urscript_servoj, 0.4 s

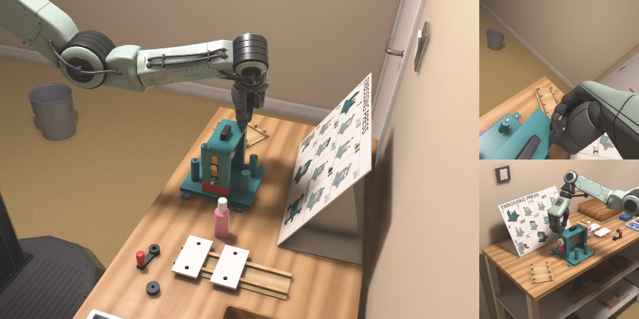R joints -12 45 59 37 -100 -80, 678 256 167, 0 0 -100, -17 99 0, 15, tips 19 38 148, 31 72 150, 7 72 149, -13 49 71. Torso joints 700. Camera 938 -666 774, -22 76 -61, 95 31 5
servoj([-0.2138, 0.7806, 1.0270, 0.6540, -1.7382, -1.3900])
rq_move(221)
set_thumb([0.019, 0.038, 0.148])
set_index([0.031, 0.072, 0.150])
set_middle([0.007, 0.072, 0.149])
set_ring([-0.013, 0.049, 0.071])
set_torso([0.700])

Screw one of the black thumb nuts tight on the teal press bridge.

servoj([-0.2382, 0.5780, 1.4010, 0.4940, -1.5484, -0.8157])
rq_move(253)
set_thumb([0.024, 0.071, 0.134])
set_index([0.028, 0.054, 0.143])
set_middle([0.007, 0.056, 0.142])
set_ring([-0.013, 0.050, 0.069])
